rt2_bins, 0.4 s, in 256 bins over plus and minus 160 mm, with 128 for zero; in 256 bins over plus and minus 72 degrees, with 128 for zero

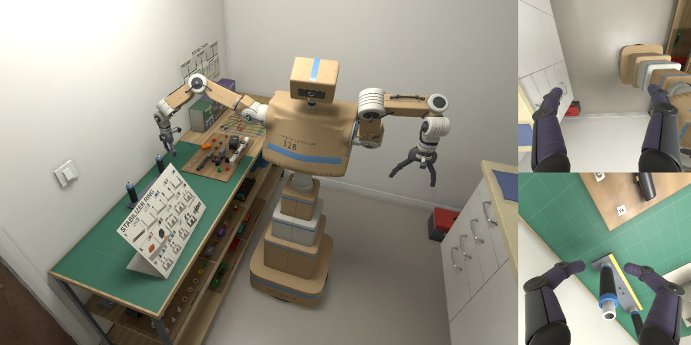R 138 -728 133, 1 2 -100, 53 85 2, 54, tips 0 -36 134, 0 35 134. L 221 454 385, 0 0 -100, 0 -100 0, 126, tips 0 75 146, 0 -74 147. Base. Camera 1258 202 1164, -72 -26 -65, -35 94 1

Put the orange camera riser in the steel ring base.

0 129 128 128 128 128 128 147 128 128 128 128 128 128 129 128 128 128 128 128 0 128 128 128 128 128 128 150 135 112
